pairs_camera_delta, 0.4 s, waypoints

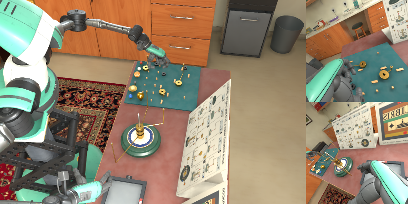R -214 249 1054, -14 -33 94, 97 16 19, 96, tips 15 -12 123, 21 106 124, 4 106 125, -13 107 122, -28 104 102. L 29 -168 1526, 4 81 59, -100 6 -2, 21, tips 16 -21 106, 17 -72 107, 6 -44 74, -10 -40 66, -21 -39 60. Base. Camera 1869, -2 -67 -74

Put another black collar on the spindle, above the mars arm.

R: position x=+0 y=+0 z=+0 thumb thumb_x=+0 thumb_y=+0 thumb_z=+0 index index_x=+0 index_y=+0 index_z=+0 ring ring_x=+0 ring_y=+0 ring_z=+0 | L: position x=+21 y=+6 z=+74 rotation rx=+0.2 ry=-4.2 rz=-4.7 grip=+1 thumb thumb_x=+0 thumb_y=+0 thumb_z=+0 index index_x=+0 index_y=+0 index_z=+0 middle middle_x=+0 middle_y=+0 middle_z=+0 ring ring_x=+0 ring_y=+0 ring_z=+0 little little_x=+0 little_y=+0 little_z=+0 | base forward=+0 left=+0 turn_left=+0.0
